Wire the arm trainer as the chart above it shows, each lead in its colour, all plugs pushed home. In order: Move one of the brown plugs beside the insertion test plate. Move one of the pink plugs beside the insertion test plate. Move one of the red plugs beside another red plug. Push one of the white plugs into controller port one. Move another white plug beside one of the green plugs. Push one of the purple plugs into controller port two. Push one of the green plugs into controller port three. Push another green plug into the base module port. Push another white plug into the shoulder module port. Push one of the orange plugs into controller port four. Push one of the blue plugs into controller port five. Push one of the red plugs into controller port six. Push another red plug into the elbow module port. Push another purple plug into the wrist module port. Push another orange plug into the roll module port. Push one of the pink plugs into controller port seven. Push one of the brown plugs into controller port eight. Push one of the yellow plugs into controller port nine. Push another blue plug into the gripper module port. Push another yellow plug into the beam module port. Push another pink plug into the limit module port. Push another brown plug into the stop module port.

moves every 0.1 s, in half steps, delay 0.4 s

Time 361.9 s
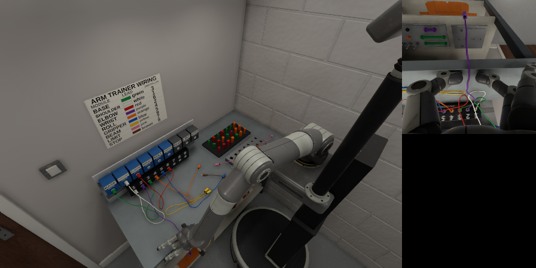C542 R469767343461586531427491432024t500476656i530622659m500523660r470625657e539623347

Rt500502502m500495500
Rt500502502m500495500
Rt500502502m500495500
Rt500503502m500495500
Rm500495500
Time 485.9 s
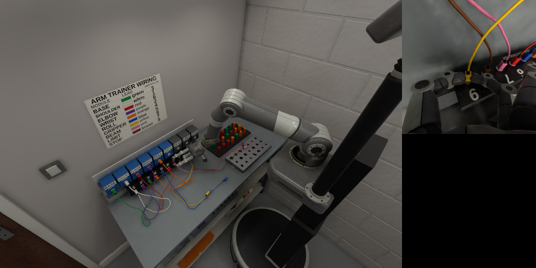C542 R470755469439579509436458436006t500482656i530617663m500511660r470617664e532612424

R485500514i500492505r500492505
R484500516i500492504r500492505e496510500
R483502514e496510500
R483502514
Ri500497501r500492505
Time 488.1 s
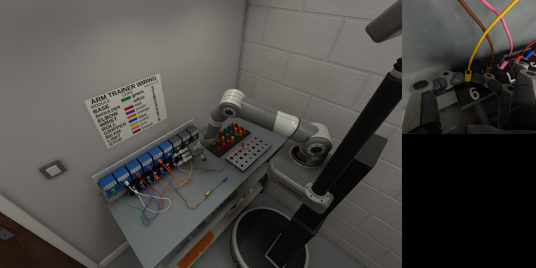C542 R468755470439578509436457436012t500479657i530595676m500514661r470611668e532613424

Rt500502500i500511492
Rr500504496
R508496497i500503498
R517490488r500505496
R528478483r500503497
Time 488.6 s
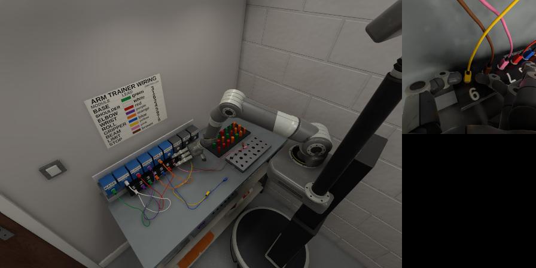C542 R468755470439579509436458436027t500473658i530618662m500524660r470621660e532613424

R540464483r500503497
R543458485504502502500
R539460486513504505500
R530468483521504508500
R524478483527506511500
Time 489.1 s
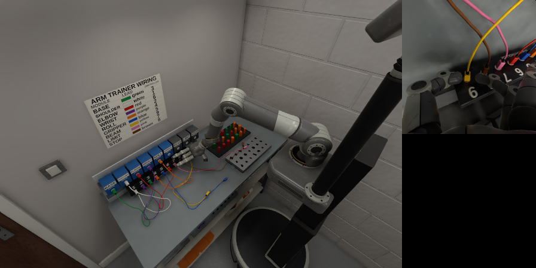C542 R471753468439579509436458436026t500474658i530624658m500524660r470624658e533610422

R521484486532510513500
R523486485534514512500
R524488481534516512500i500501499
R524488479533520510500e490548372
R526486477531526509500e501550365
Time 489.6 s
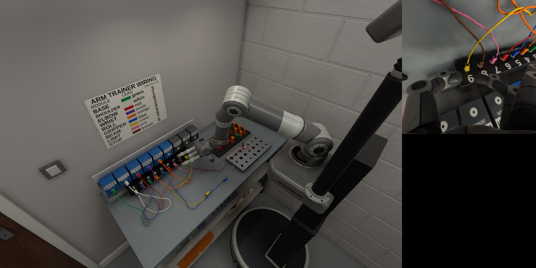C542 R481743464435573521436463433026t500474658i530624658m500524660r470625657e533602409

R529484475529528509500e513548366
R535484472525530505500e526538370
R537482470518534502500i500502498
R539484468508538499500
R541488467498538496500
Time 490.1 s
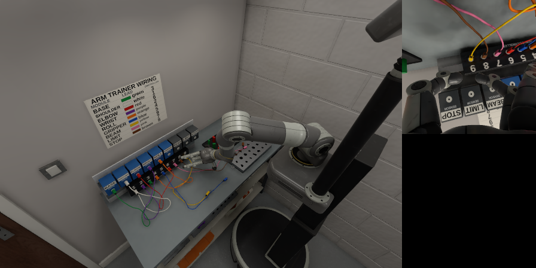C542 R487738459435557551428476435026t500474658i530623658m500524660r470625657e530611379

R539490470487536495500
R537492472482534498500
R535496472478532498500
R535498474474530499500
R534498476472528501500
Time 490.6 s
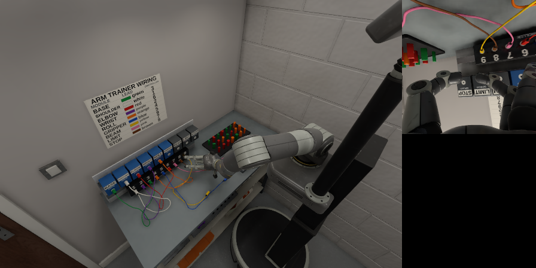C542 R498734452455550574411482458026t500474658i530623659m500524660r470625657e539614352

R534498478472526503500
R534500478472526505500
R536502476472528505500
R540506476472528505500
R542512475474528505500
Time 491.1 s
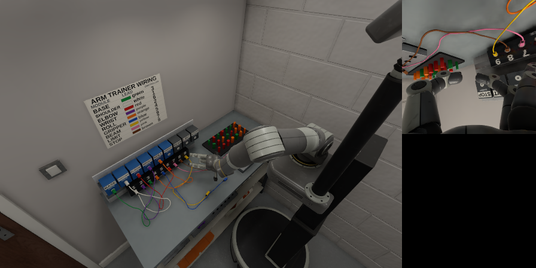C542 R509732445476566572403477489026t500474658i530623659m500524660r470625657e546601351

R545522473478528502500
R549536466480528498500
R549552468483524490500
R543566471490520481500
R532564476496516478500
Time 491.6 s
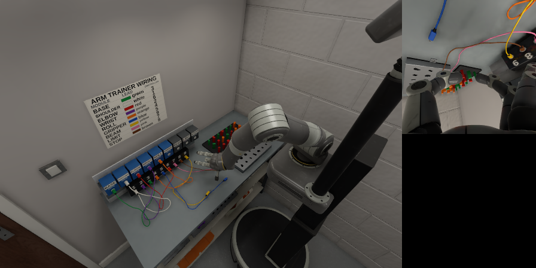C542 R519734438489581558406472520026t500474658i530623659m500524660r470625657e549588361

R520546484498512482500
R513526491499506488500
R506510497497502494500
hold
hold
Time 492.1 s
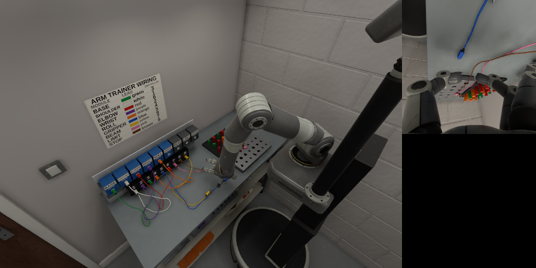C542 R531748429509587549411485542026t500474658i530623659m500524660r470625657e540592378

hold
R502512504500504500500
R503528510502508500500
R503542512502510500500e476544499
R503550512500510500500e474552501
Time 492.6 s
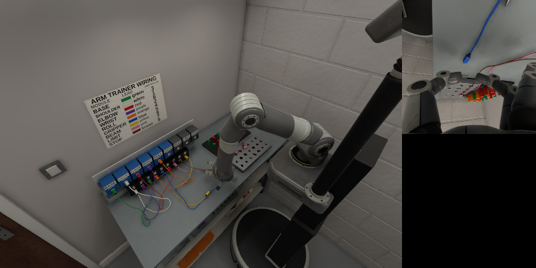C542 R533751428515587548411491545026t500474658i530623659m500524660r470625657e537594384

R503550510500508500500e478548500
R503544506e482542498
R500534502e487534495
R500526500e491524493
R502514500e495514494
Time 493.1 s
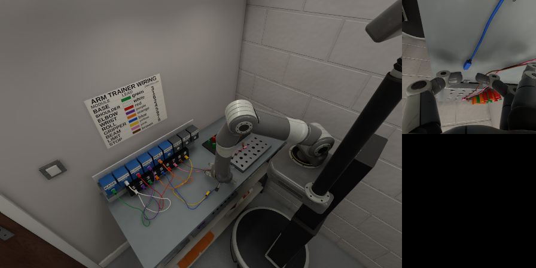C542 R534760430519586547415491551026t500474658i530623659m500524660r470625657e533603384

Rt500499502i500502498e497508494
Rt500498503i500502498
Rt500498504i500502498
Rt500501503m500495500
R498510502t500502503i500501499
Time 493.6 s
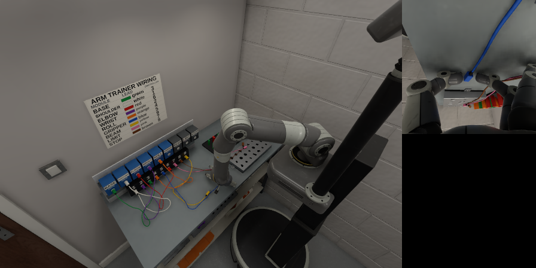C542 R534767431520586547415491552024t500476656i530623658m500524660r470625657e529611384

R496512504t500502502m500495499
Rt500502502m500495499
Rm500495500
Rm500495500
Rt500496503m500495500
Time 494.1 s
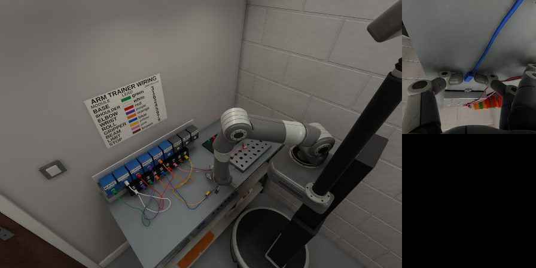C542 R535768431520586547415491552019t500478656i530623658m500520660r470625657e529611385

R496510502500502500500m500495500
Rt500503500i500499500m500491495r500497503
Rt500511497i500496503m500482488r500493506
Rt500516493i500492506m500476481r500493506
Ri500490508m500477484r500492506
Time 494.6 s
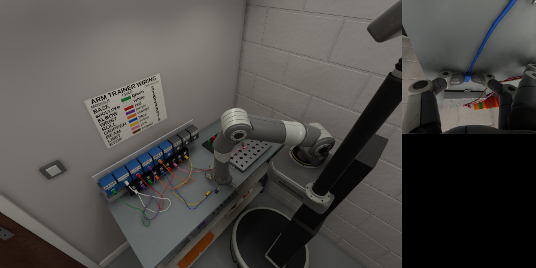C542 R534768431519586547415491552011t500479655i530623658m500513660r470625657e529611384

Rt500517493i500490508m500475483r500492506
Ri500490508r500492506
Ri500490508m500474483r500492505
Ri500490508m500474482r500492505
R504510502r500492505
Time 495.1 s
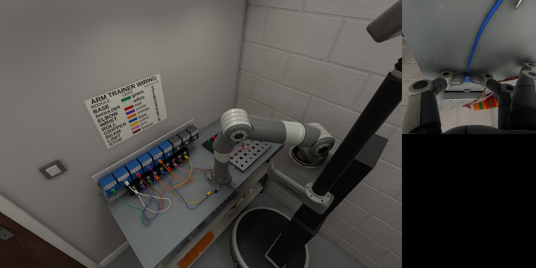C542 R534768431518587547416489553007t500480655i530619661m500510658r470616664e530611384

R504500502i500489508r500492505
R504488502
R506472501e509472513
R506460501e514462517
R502456500t500514493m500475483e516456520
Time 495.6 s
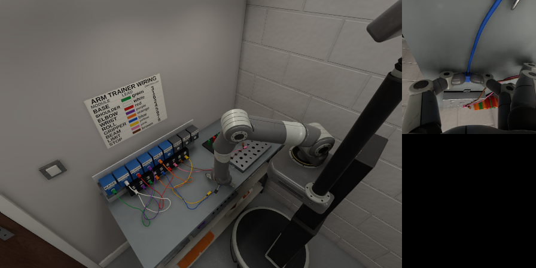C542 R533767431518587547416489553006t500481655i530618663m500511659r470604672e530611383

R500460500t500511495i500501499m500480487r500498501e516462516
R500476500t500510496m500482489e509478513
Rt500507497m500486492e501494508
Rt500506497i500505497m500487492
Ri500506496
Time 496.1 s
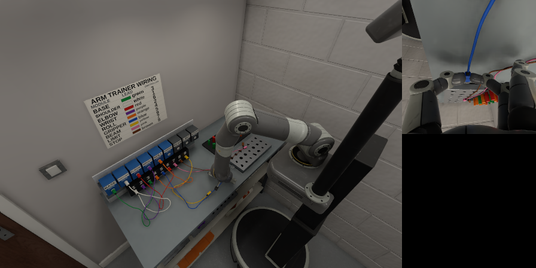C542 R534758431519586547416490553006t500481656i530604673m500511659r470599675e533603385

Ri500506496r500500499
hold
R500496502t500507497m500487493r500499500
R502480502r500497501
R500460504502498502500
R494436505507490507500
